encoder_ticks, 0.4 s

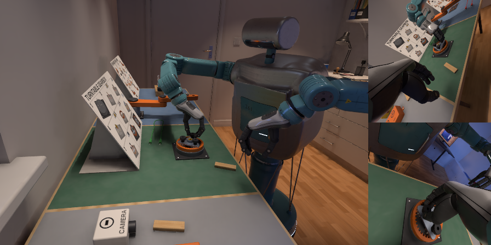R joints 116 28 -102 90 132 -67 -71, 500 -54 66, 0 -1 -100, -53 85 -1, 15, tips 11 31 124, 24 60 124, 6 62 125. L joints 137 71 -112 116 113 -56 -20, 502 250 133, 0 0 -100, -50 87 0, 29, tips 15 -25 124, 24 -69 125, 6 -68 125. Torso joints 130. Base. Camera 996 563 440, -54 -75 -38, -82 57 5
3365,2369,888,3068,3549,1285,1237,15,11,31,124,24,60,124,6,62,125,3612,2859,773,3370,3332,1406,1818,29,15,-25,124,24,-69,125,6,-68,125,130,0,0,2048

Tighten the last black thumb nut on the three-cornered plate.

3384,2416,868,3146,3506,1398,1390,0,23,54,116,22,52,121,6,50,120,3612,2860,773,3370,3333,1406,1818,29,15,-25,124,24,-68,125,6,-68,125,130,0,0,2048
